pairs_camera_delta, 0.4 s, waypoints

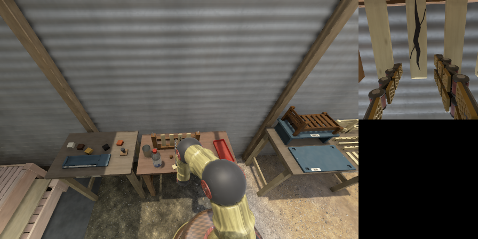R 10 179 1114, -6 -74 67, -100 4 -4, 53. Camera 1082, 0 -68 -73

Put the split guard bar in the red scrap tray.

position x=-2 y=-23 z=+25 grip=-31
